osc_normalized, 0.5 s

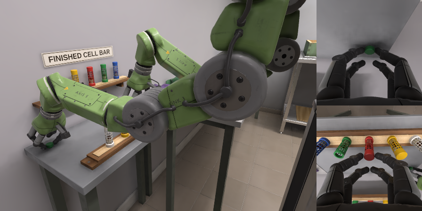R 486 0 912, 34 0 -94, -1 100 0, 26, tips 19 -20 146, 18 21 146, -18 10 142, -18 -7 142. L 680 255 825, 53 1 -85, -1 100 0, 22, tips 19 20 146, 18 -19 146, -18 -17 146, -18 17 146. Base. Camera 29 509 1191, 51 -77 -38, -83 -55 -1

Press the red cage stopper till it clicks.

[0.000, 0.004, 0.099, 0.000, 0.000, 0.000, 0.67, 0.000, 0.013, 0.006, 0.000, -0.034, -0.001, 0.000, 0.026, 0.027, 0.000, -0.039, 0.031, 0.000, 0.000, 0.000, 0.000, 0.000, 0.000, 0.94, 0.000, -0.050, -0.019, 0.000, 0.061, -0.023, 0.000, 0.055, -0.021, 0.000, -0.056, -0.021, 0.000, 0.000, 0.000]
